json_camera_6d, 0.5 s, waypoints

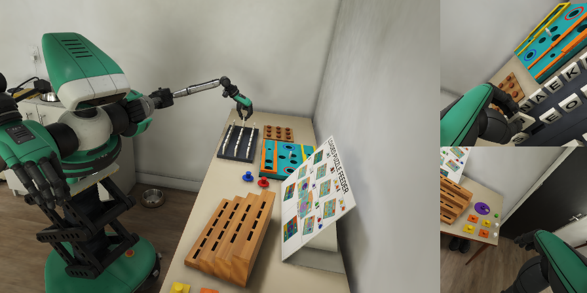R -353 80 607, -7 87 49, 86 30 -42, 96, tips 15 -12 123, 21 106 124, 4 106 125, -13 107 122, -28 104 102. L 131 -157 1622, 3 83 56, -98 -8 17, 3, tips 15 -37 124, 24 -55 125, 6 -55 125, -9 -40 59, -21 -40 53. Base. Camera 755, 7 -87 -48
{"right": {"position": [-0.353, 0.080, 0.607], "rotation": [0.513, -0.386, 0.767, 0.856, 0.304, -0.419], "gripper": 0.096, "thumb": [0.015, -0.012, 0.123], "index": [0.021, 0.106, 0.124], "middle": [0.004, 0.106, 0.125], "ring": [-0.013, 0.107, 0.122], "little": [-0.028, 0.104, 0.102]}, "left": {"position": [0.131, -0.157, 1.622], "rotation": [-0.187, 0.552, -0.813, -0.982, -0.082, 0.170], "gripper": 0.003, "thumb": [0.015, -0.037, 0.124], "index": [0.024, -0.055, 0.125], "middle": [0.006, -0.055, 0.125], "ring": [-0.009, -0.040, 0.059], "little": [-0.021, -0.040, 0.053]}, "base": [0.000, 0.000, 0.000]}

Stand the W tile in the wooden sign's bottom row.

{"right": {"position": [-0.353, 0.080, 0.607], "rotation": [0.513, -0.386, 0.767, 0.856, 0.304, -0.419], "gripper": 0.096, "thumb": [0.015, -0.012, 0.123], "index": [0.021, 0.106, 0.124], "middle": [0.004, 0.106, 0.125], "ring": [-0.013, 0.107, 0.122], "little": [-0.028, 0.104, 0.102]}, "left": {"position": [0.117, -0.141, 1.520], "rotation": [-0.208, 0.547, -0.811, -0.978, -0.097, 0.185], "gripper": 0.000, "thumb": [0.016, -0.050, 0.119], "index": [0.023, -0.049, 0.123], "middle": [0.005, -0.048, 0.122], "ring": [-0.010, -0.042, 0.057], "little": [-0.021, -0.041, 0.051]}, "base": [0.000, 0.000, 0.000]}
